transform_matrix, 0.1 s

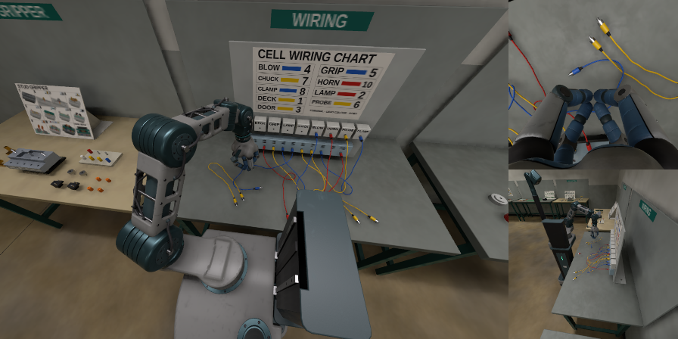R 40 -401 137, -7 4 -100, 53 -85 -7, 10, tips 0 -14 158, 15 0 158, 0 14 157, -15 0 157. Base. Head -83 52. Camera -51 88 736, 7 -62 -78, -99 -12 0
matrix: 0.846 0.528 -0.072 0.040 0.532 -0.846 0.039 -0.401 -0.040 -0.071 -0.997 0.137; gripper: 0.010; thumb: 0.000 -0.014 0.158; index: 0.015 0.000 0.158; middle: 0.000 0.014 0.157; ring: -0.015 0.000 0.157
base: 0.000 0.000 0.000
head: -1.450 0.902

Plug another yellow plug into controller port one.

matrix: 0.633 0.766 -0.109 0.066 0.774 -0.623 0.114 -0.388 0.019 -0.157 -0.987 0.123; index: 0.015 0.000 0.157; middle: 0.000 0.015 0.157
